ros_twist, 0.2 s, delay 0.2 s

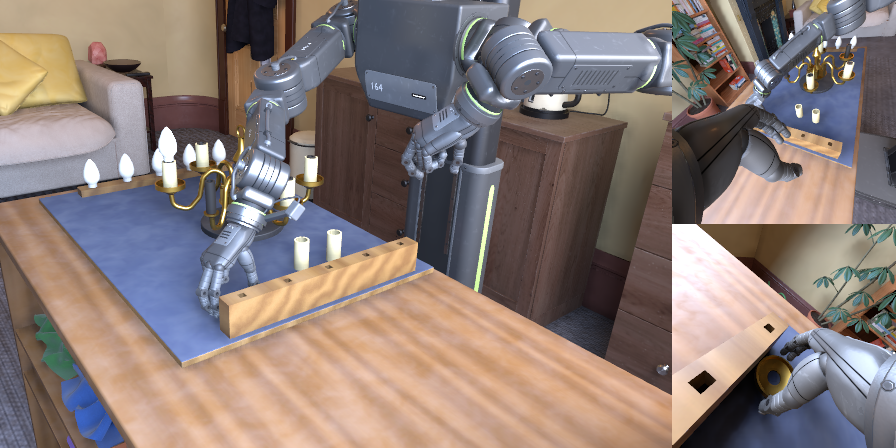R 638 138 32, -2 17 -99, 100 7 0, 65, tips 13 0 105, 20 77 105, 6 77 105, -8 34 55, -18 33 50. L 396 314 249, -39 -17 -90, -65 74 14, 37, tips 12 -14 105, 20 -64 106, 5 -64 106, -9 -34 55, -18 -33 50. Base. Camera 1094 820 521, -64 -65 -40, -73 69 4

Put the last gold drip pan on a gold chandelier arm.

right_twist: {linear: {x: 0.000, y: 0.000, z: 0.000}, angular: {x: 0.00, y: 0.00, z: 0.00}}
right_gripper: {position: 0.054}
right_thumb: {thumb_x: 0.000, thumb_y: 0.007, thumb_z: -0.002}
right_index: {index_x: 0.000, index_y: -0.017, index_z: 0.000}
right_middle: {middle_x: 0.000, middle_y: -0.014, middle_z: 0.000}
right_ring: {ring_x: 0.000, ring_y: 0.000, ring_z: 0.000}
right_little: {little_x: 0.000, little_y: 0.000, little_z: 0.000}
left_twist: {linear: {x: 0.000, y: 0.000, z: 0.000}, angular: {x: 0.00, y: 0.00, z: 0.00}}
left_gripper: {position: 0.037}
left_thumb: {thumb_x: 0.000, thumb_y: 0.000, thumb_z: 0.000}
left_index: {index_x: 0.000, index_y: 0.000, index_z: 0.000}
left_middle: {middle_x: 0.000, middle_y: 0.000, middle_z: 0.000}
left_ring: {ring_x: 0.000, ring_y: 0.000, ring_z: 0.000}
left_little: {little_x: 0.000, little_y: 0.000, little_z: 0.000}
cmd_vel: {linear: {x: 0.000, y: 0.000}, angular: {z: 0.00}}
